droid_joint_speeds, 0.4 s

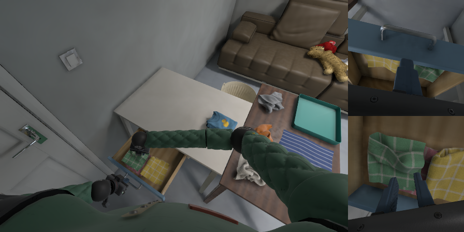R joints 46 6 -99 87 -138 67 93, 499 260 767, 6 17 -98, -2 -98 -17, 27. L joints -15 64 -52 124 -3 -42 52, 322 298 780, 42 -21 -88, 45 89 0, 0. Torso joints 938. Base. Head 6 53. Camera 132 14 1688, 59 6 -80, 10 -100 0

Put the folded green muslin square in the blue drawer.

[0.13, -0.08, -0.19, -0.07, 0.12, -0.03, -0.57, 0.75, 0.00, 0.00, 0.00, 0.00, 0.00, 0.00, 0.00, 1.00, 0.000, 0.000, 0.000, 0.000, 0.00, 0.00]
